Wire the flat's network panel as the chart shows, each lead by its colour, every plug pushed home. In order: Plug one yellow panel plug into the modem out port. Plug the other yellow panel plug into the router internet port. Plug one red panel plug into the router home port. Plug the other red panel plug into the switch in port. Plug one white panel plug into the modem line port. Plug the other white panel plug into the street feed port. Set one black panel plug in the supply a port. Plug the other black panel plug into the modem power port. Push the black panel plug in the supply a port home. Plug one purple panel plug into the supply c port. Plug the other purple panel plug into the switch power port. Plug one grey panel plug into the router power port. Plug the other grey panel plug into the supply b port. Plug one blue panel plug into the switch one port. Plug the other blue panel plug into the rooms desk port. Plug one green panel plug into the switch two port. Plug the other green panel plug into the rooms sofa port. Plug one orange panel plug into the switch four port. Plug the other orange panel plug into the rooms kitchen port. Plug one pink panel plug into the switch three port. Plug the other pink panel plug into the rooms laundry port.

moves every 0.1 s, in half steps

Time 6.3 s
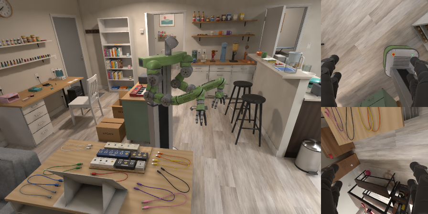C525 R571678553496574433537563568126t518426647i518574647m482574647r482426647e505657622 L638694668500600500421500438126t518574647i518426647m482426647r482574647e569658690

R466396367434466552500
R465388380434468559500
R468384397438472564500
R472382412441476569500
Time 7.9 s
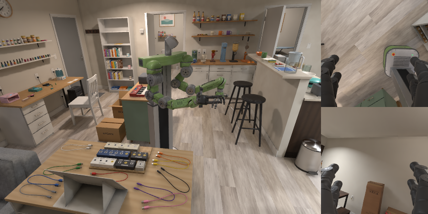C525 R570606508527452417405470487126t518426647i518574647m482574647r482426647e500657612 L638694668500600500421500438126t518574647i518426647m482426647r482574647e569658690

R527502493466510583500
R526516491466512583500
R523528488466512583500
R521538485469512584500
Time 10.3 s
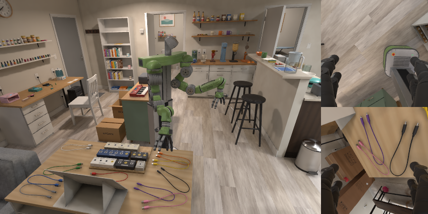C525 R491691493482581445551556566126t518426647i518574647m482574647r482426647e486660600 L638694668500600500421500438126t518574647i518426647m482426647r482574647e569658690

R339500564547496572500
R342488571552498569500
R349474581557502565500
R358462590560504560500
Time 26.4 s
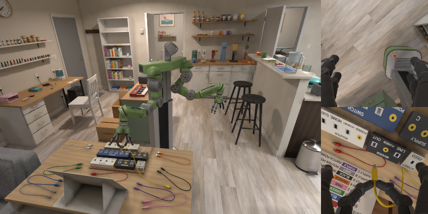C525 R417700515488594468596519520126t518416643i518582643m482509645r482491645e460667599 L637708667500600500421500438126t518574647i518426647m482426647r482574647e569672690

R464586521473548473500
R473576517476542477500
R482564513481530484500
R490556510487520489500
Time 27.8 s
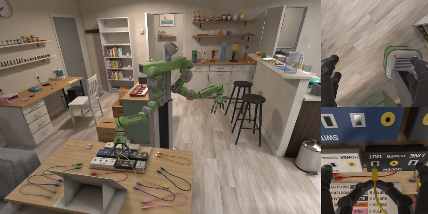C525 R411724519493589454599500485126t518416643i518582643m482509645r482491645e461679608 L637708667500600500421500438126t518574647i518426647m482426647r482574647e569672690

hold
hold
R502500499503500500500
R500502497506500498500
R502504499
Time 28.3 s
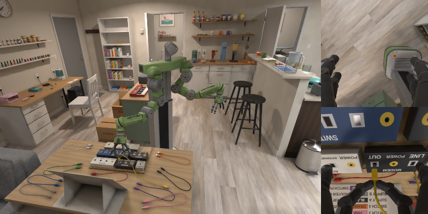C525 R411725519493590457599500485126t518416643i518582643m482509645r482491645e461679607 L637708668500600500421500438126t518574647i518426647m482426647r482574647e569672690

R500506500
R501506502
R500506503
R500506503
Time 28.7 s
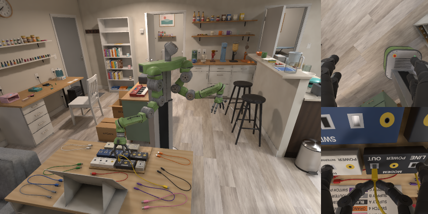C525 R411726518494590457599500485126t518416643i518582643m482509645r482491645e460679607 L637708668500600500421500438126t518574647i518426647m482426647r482574647e569672690

R500508503
R501508502
R501510504
R500510503
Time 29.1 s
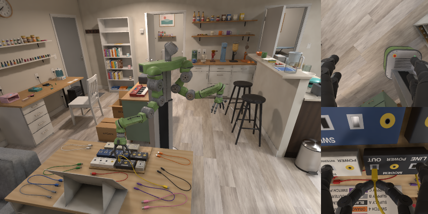C525 R411727519493590456599500485126t518416643i518582643m482509645r482491645e460679607 L637708668500600500421500438126t518574647i518426647m482426647r482574647e569672690

hold
hold
hold
hold
R501508502
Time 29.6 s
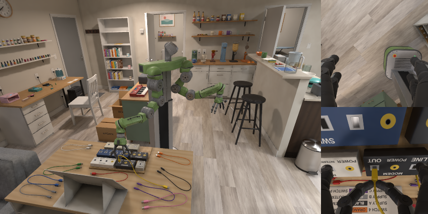C525 R411727519493590456599500485126t518416643i518582643m482509645r482491645e460680607 L637708668500600500421500438126t518574647i518426647m482426647r482574647e569672690

R501512502
R500516503
R501518504
R501522504
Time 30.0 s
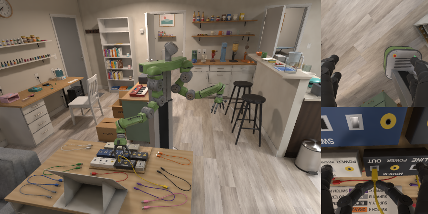C525 R411728519493589455599500485126t518416643i518582643m482509645r482491645e461680608 L638708668500600500421500438126t518574647i518426647m482426647r482574647e569672690

R500524503
R500528503
R500530503
R501534504
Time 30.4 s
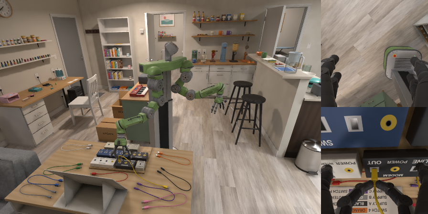C525 R411729519493589455599500485126t518416643i518582643m482509645r482491645e461681608 L638708668500600500421500438126t518574647i518426647m482426647r482574647e569673690

R500530503
hold
R500530503
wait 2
R500534503
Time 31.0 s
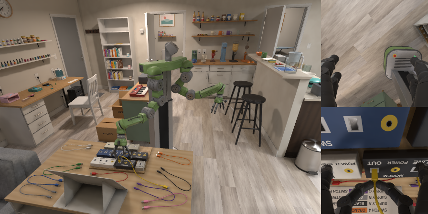C525 R411729519493589454599500485126t518416643i518582643m482509644r482491644e461681608 L638708668500600500421500438126t518574647i518426647m482426647r482574647e569673690

R500538503
R500540503
R500542503
R501544504
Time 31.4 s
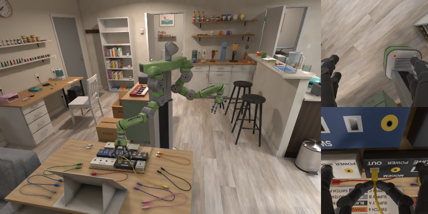C525 R411730519493588453599500485126t518416643i518582643m482509644r482491644e461681608 L638708668500600500421500438126t518574647i518426647m482426647r482574647e569672690

hold
hold
R501532504
R501522504
R501512504
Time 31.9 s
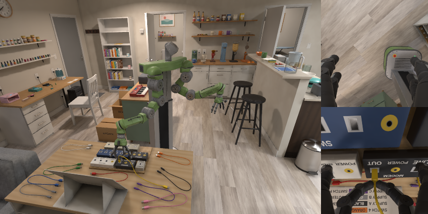C525 R411729519493589454599500485126t518416643i518582643m482509644r482491644e461681608 L638708668500600500421500438126t518574647i518426647m482426647r482574647e569673690

R501504504
R501504504
R500504503
hold
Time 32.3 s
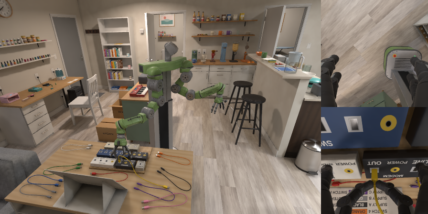C525 R411729519493590456599500485126t518416643i518582643m482509645r482491645e461680608 L637708668500600500421500438126t518574647i518426647m482426647r482574647e569672690

hold
Rt500501500m500501499r500498499
Rm500514499r500486499
Rt500500499m500512497r500488497
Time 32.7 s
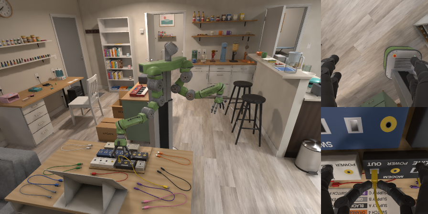C525 R411730519494590457599500485126t518417643i518582643m482515644r482485644e461680608 L637708668500600500421500438126t518574647i518426647m482426647r482574647e569672690

Rm500513498r500486498
Rt500499500m500504502r500497502
Rm500499504r500502504
Rm500496503
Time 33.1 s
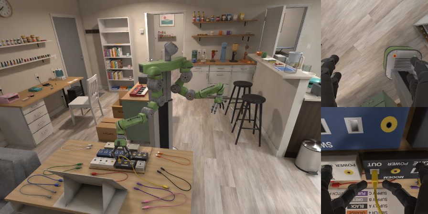C525 R411730519494590457599500485126t518416642i518582643m482521645r482479646e461680608 L637708668500600500421500438126t518574647i518426647m482426647r482574647e569672690

Rt500501500m500496502r500504502
hold
Rt500501500
hold
hold
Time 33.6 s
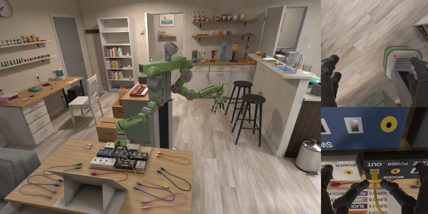C525 R411730519494590457599500485126t518417642i518582643m482518647r482482647e461680608 L637708668500600500421500438126t518574647i518426647m482426647r482574647e569672690

R501478512
R504456522
R504432534
R507420541
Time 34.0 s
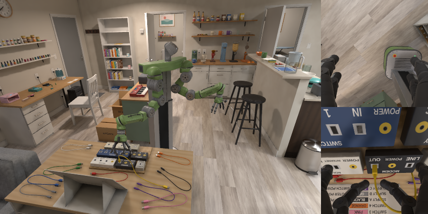C525 R412720523493590456599500485126t518417642i518582643m482518647r482482647e462679610 L637708667500600500421500438126t518574647i518426647m482426647r482574647e569672690

R507410544
R507410541
R503414528
R501422512e490478490
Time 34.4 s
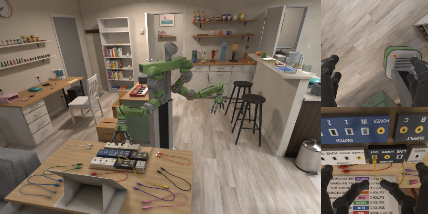C525 R413703530493590456599500485126t518417642i518582643m482518647r482482647e463673614 L637708668500600500421500438126t518574647i518426647m482426647r482574647e569672690

R500436503e487484485
R500454500e488490487
R500476500e494494492
Re498498497
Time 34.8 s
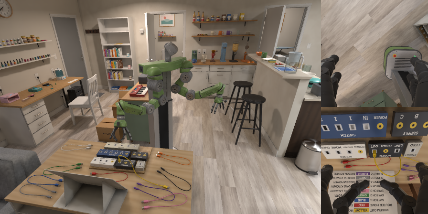C525 R413695530493590457599500485126t518417642i518582643m482518647r482482647e461671611 L637708667500600500421500438126t518574647i518426647m482426647r482574647e569673690

R501498502
hold
hold
B499494500
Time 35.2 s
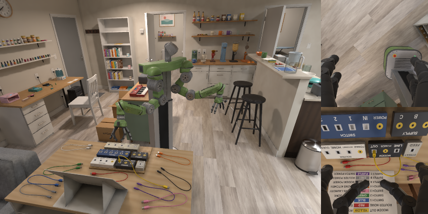C525 R413695530494590457599500485126t518417642i518582643m482518647r482482647e461671611 L637708668500600500421500438126t518574647i518426647m482426647r482574647e569673690

B498482500
B497469500
B496458500
B495449499
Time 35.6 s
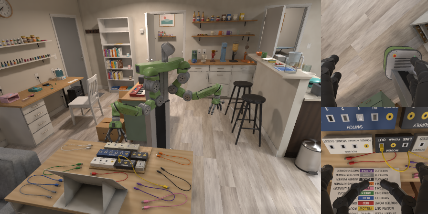C525 R402694523493590457599500485126t518417642i518582643m482518647r482482647e452671605 L627708661500600500421500438126t518574647i518426647m482426647r482574647e560672684

B494443499
B494441499
B494443500
B495447500
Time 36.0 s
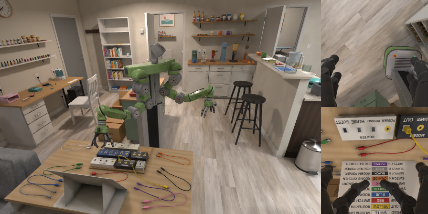C525 R380695510494590457599500485126t518417642i518582643m482518647r482482647e432671593 L605708647500600500421500438126t518574647i518426647m482426647r482574647e540673671

B495455500
B496464500
R503496505 B497476500
hold
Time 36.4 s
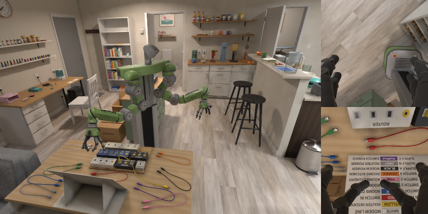C525 R368695503494590457599499485126t518417642i518582643m482518647r482482647e419671584 L593707640500600500421501438126t518574647i518426647m482426647r482574647e527673663

hold
hold
hold
hold
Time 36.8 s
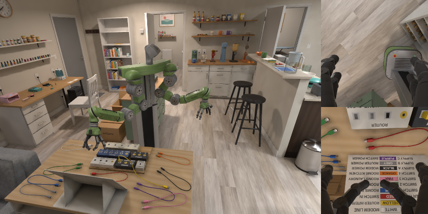C525 R371694504493590456599500485126t518417642i518582643m482518647r482482647e418671584 L595708641500600500421500438126t518574647i518426647m482426647r482574647e527673663

hold
hold
hold
hold
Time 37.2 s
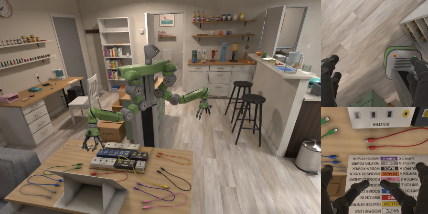C525 R369695503494590457599500485126t518417642i518582643m482518647r482482647e418671584 L594708640500600500421500438126t518574647i518426647m482426647r482574647e526673663

hold
R510486493
R518478480e497498482
R534478458e500498473
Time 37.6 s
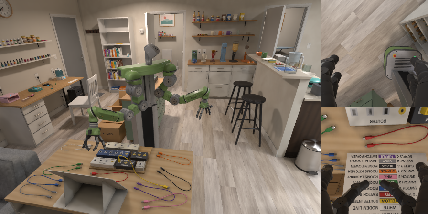C525 R372692501493590457599500485126t518417642i518582643m482518647r482482647e418670583 L594708640500600500421500438126t518574647i518426647m482426647r482574647e526673663

R551488441500504497500e507496468
R574496425500518486500e513488463
R589504419499534474500e516488461
R601510421497540468500
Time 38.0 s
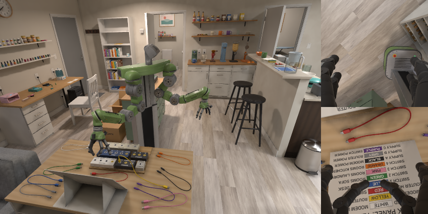C525 R388692485497590457594488469126t518417642i518582643m482518647r482482647e420668575 L594708640500600500421500438126t518574647i518426647m482426647r482574647e526673663

R604516425497538468500
R608518430497534465500
R608522435499532464500
R611524442499530461500
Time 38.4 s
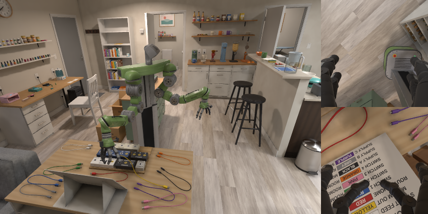C525 R410696470508590457579468448126t518417642i518582643m482518647r482482647e425666568 L594708640500600500421500438126t518574647i518426647m482426647r482574647e526673663

R614526450503528459500
R619528459505526455500
R620528465506526454500
R623532476511526450500t500499500
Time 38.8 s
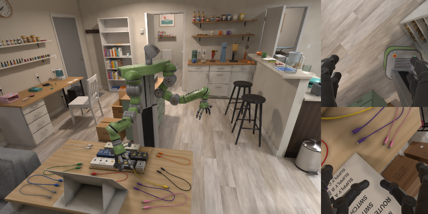C525 R436702462527586457554450432126t518417643i518582643m482518647r482482647e429666563 L594708640500600500421500438126t518574647i518426647m482426647r482574647e526673663

R620534485514526448500
R620536495518526443500
R618538507525526438500
R609540515529526435500t500501500
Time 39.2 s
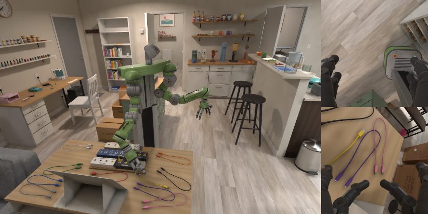C525 R461710461553577463519447417126t518416642i518582643m482518647r482482647e433667561 L595708640500600500421500438126t518574647i518426647m482426647r482574647e526673663

R598542521532526435500
R583544527535526438500
R570544529537526439500
R550544526537524442500
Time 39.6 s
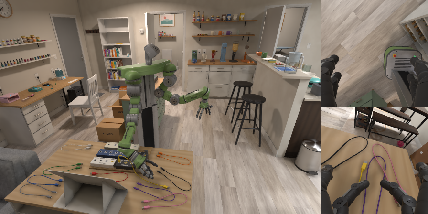C525 R479718466575558469484470406126t518417642i518582643m482518647r482482647e435671562 L595708640500600500421500438126t518574647i518426647m482426647r482574647e526673663

R534540520534522448500
R519534513530518459500
R510530510522514469500
R505526507515510480500
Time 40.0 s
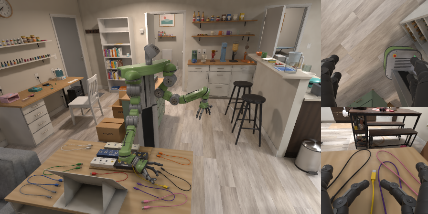C525 R483725469585543469468496405126t518417642i518582643m482518647r482482647e434675562 L594708640500600500421500438126t518574647i518426647m482426647r482574647e526673663

R505526507509506489500
R502516503
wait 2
R500498503500500500500
hold
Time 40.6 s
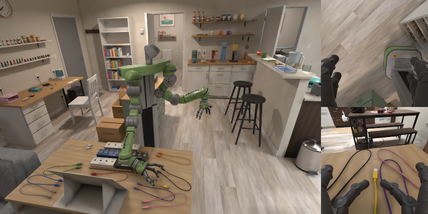C525 R483728469586541469466500406126t518417642i518582643m482518647r482482647e434677561 L595708640500600500421500438126t518574647i518426647m482426647r482574647e526673663

R507504500500502500500
R517512496500504500500
R529522492500506500500
R535528490500508500500
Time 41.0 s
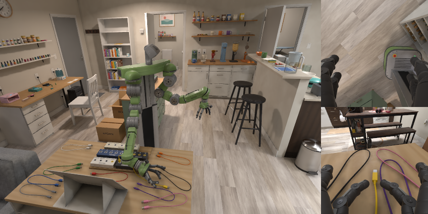C525 R488732467585541466463500407126t518417642i518582643m482518647r482482647e435677561 L594708640500600500421500438126t518574647i518426647m482426647r482574647e526673663

R535532490500508500500
R529532492498508501500
R517532496
R504528499
